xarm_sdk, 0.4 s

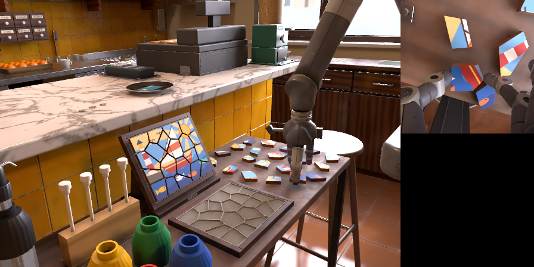R 401 98 37, 0 0 -100, 35 -94 0, 52, tips 0 -38 176, 30 104 172, 0 38 178, -30 104 172. Base. Camera -15 1039 517, 62 -71 -33, -76 -65 -3
arm.set_servo_cartesian([400.6, 97.9, 37.4, -179.9, 0.0, 20.3])
arm.set_gripper_position(292)
arm.move_thumb(0.0, -37.8, 176.0)
arm.move_index(30.3, 103.9, 172.3)
arm.move_middle(0.0, 37.8, 177.9)
arm.move_ring(-30.3, 103.8, 172.3)
base.move(0.0, 0.0, 0.0)

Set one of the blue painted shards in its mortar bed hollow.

arm.set_servo_cartesian([411.1, 131.2, 64.1, -180.6, -0.2, 25.5])
arm.set_gripper_position(210)
arm.move_thumb(0.0, -31.2, 175.0)
arm.move_index(30.3, 99.0, 175.2)
arm.move_middle(0.0, 28.9, 176.3)
arm.move_ring(-30.3, 99.0, 175.2)
